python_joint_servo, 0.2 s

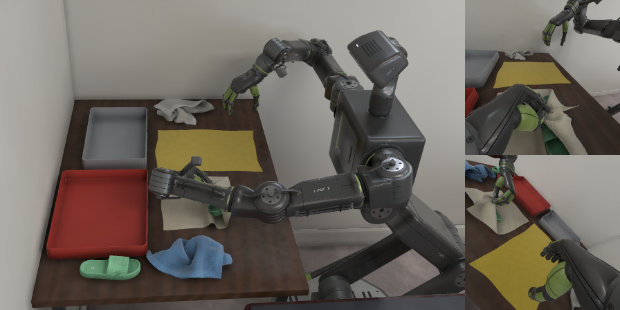R joints 88 89 -62 135 -93 78 -145, 360 -305 955, 1 0 -100, 98 22 1, 69, tips 15 5 124, 21 89 126, 4 89 125, -13 89 121, -27 92 108. L joints 78 4 -65 31 120 -102 -42, 491 -5 854, -68 -8 -73, -6 100 -6, 0, tips 17 -52 120, 25 -57 126, 4 -55 124, -13 -52 122, -27 -54 109. Torso joints 285. Base. Camera 640 1390 1935, -12 -82 -56, -99 11 6
right.servo_j([1.540, 1.550, -1.076, 2.356, -1.618, 1.364, -2.524])
right.gripper.move(0.069)
right.move_thumb(0.015, 0.005, 0.124)
right.move_index(0.021, 0.089, 0.126)
right.move_middle(0.004, 0.089, 0.125)
right.move_ring(-0.013, 0.089, 0.121)
right.move_little(-0.027, 0.092, 0.108)
left.servo_j([1.356, 0.062, -1.135, 0.537, 2.087, -1.773, -0.732])
left.gripper.move(0.000)
left.move_thumb(0.017, -0.052, 0.120)
left.move_index(0.025, -0.057, 0.126)
left.move_middle(0.004, -0.055, 0.124)
left.move_ring(-0.013, -0.052, 0.122)
left.move_little(-0.027, -0.054, 0.109)
torso.move(0.285)
base.move(0.000, 0.000, 0.000)

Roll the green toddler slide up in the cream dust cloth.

right.servo_j([1.540, 1.548, -1.077, 2.355, -1.619, 1.364, -2.524])
right.gripper.move(0.070)
right.move_index(0.021, 0.088, 0.126)
right.move_ring(-0.012, 0.089, 0.121)
left.servo_j([1.371, -0.012, -1.143, 0.358, 2.072, -1.819, -0.819])
left.move_thumb(0.020, -0.071, 0.109)
left.move_index(0.020, -0.039, 0.117)
left.move_middle(0.005, -0.049, 0.121)
